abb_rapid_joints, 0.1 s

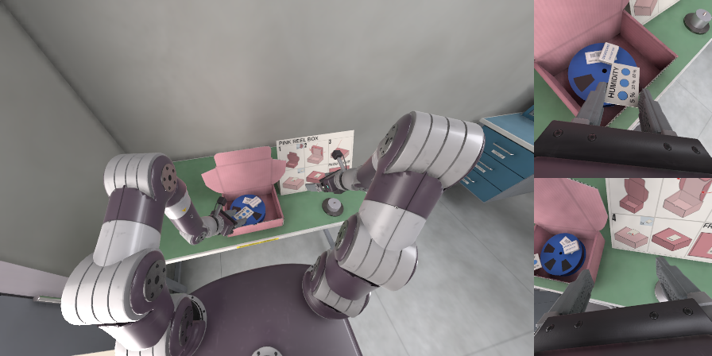R joints 39 7 18 127 86 34 44, 411 -317 262, 62 22 -76, 34 -94 0, 94. L joints -9 19 41 124 140 49 -3, 385 24 149, 46 -56 -69, -78 -62 -1, 49. Torso joints 809. Base. Head -12 50. Camera 16 -22 820, 63 -13 -77, -21 -98 0
T_ROB_R: MoveAbsJ [39.0,7.1,18.4,127.1,85.6,34.0,43.9], vmax, fine, tool0;
T_ROB_R: g_MoveTo 94.0;
T_ROB_L: MoveAbsJ [-9.0,18.6,40.5,124.0,139.7,49.1,-3.1], vmax, fine, tool0;
T_ROB_L: g_MoveTo 49.2;
Set_torso [808.5];
Set_base [0.0,0.0,0.0];
Set_head [-12.0,50.0];

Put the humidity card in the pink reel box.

T_ROB_R: MoveAbsJ [38.4,6.7,18.5,127.4,86.1,33.6,43.9], vmax, fine, tool0;
T_ROB_L: MoveAbsJ [-8.2,18.8,40.5,123.9,138.8,49.2,-3.0], vmax, fine, tool0;
T_ROB_L: g_MoveTo 45.2;
Set_base [-8.5,-29.8,0.4];
Set_head [-11.9,50.0];
